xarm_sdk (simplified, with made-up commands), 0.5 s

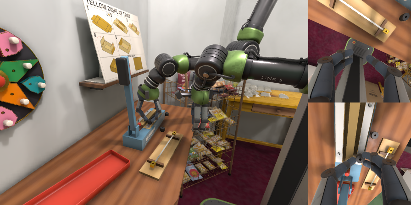R 512 67 87, -5 -1 -100, -96 -26 5, 15, tips 0 -17 145, 12 14 147, -12 15 146. L 316 108 118, 0 0 -100, 32 -95 0, 30, tips 0 24 145, 12 -23 146, -12 -23 146. Base. Camera 296 620 382, 31 -88 -35, -94 -34 2
right.set_servo_cartesian([511.9, 66.9, 87.3, 176.9, 0.2, -74.8])
right.set_gripper_position(99)
right.move_thumb(0.0, -17.2, 145.0)
right.move_index(11.5, 14.0, 146.6)
right.move_middle(-11.5, 15.0, 146.1)
left.set_servo_cartesian([315.6, 107.6, 118.1, -180.0, 0.1, 18.7])
left.set_gripper_position(202)
left.move_thumb(0.0, 24.0, 144.8)
left.move_index(11.5, -23.1, 146.5)
left.move_middle(-11.5, -23.0, 146.2)
base.move(0.0, 0.0, 0.0)

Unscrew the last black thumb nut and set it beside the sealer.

right.set_servo_cartesian([511.4, 65.7, 86.2, 177.0, 0.0, -130.2])
right.set_gripper_position(166)
right.move_thumb(0.0, -21.2, 145.0)
right.move_index(11.5, 21.1, 146.4)
right.move_middle(-11.5, 20.0, 146.1)
left.set_servo_cartesian([315.5, 107.5, 118.1, -180.0, 0.1, 18.7])
left.set_gripper_position(200)
left.move_thumb(0.0, 24.0, 144.7)
left.move_index(11.5, -23.2, 146.4)
left.move_middle(-11.5, -23.1, 146.1)
